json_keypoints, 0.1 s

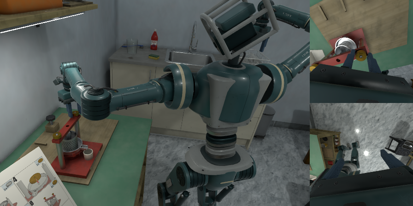R 292 -297 1291, 0 0 -100, 0 -100 0, 110. L 213 615 1008, 0 0 -100, 60 -80 0, 37. Base. Camera -639 503 1533, 84 -26 -49, -25 -97 8
{"right": {"points": [292.2, -297.0, 1411.0, 292.4, -231.9, 1291.0, 292.2, -361.9, 1291.0]}, "left": {"points": [213.3, 615.2, 1128.0, 230.3, 592.4, 1008.0, 196.0, 637.9, 1008.0]}, "base": [0.0, 0.0, 0.000]}

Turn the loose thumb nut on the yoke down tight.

{"right": {"points": [292.0, -297.1, 1411.0, 292.2, -232.1, 1291.0, 292.0, -362.1, 1291.0]}, "left": {"points": [213.1, 615.1, 1128.4, 232.8, 589.8, 1008.4, 193.2, 640.4, 1008.5]}, "base": [-0.1, 0.0, 0.000]}
